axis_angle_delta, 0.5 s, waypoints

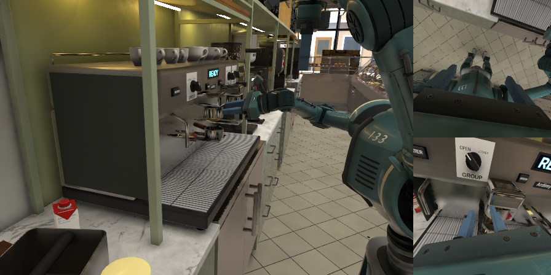R 533 -276 349, 98 -8 -21, 1 -92 38, 34. L 289 3 523, 0 0 -100, 0 -100 0, 110. Camera 297 738 550, 28 -91 -29, -95 -30 1

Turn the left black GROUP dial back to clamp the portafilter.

right position: 2.0 3.4 6.6; rotation: -0.89 -0.42 0.18 18.4
left position: 0.0 0.0 0.0
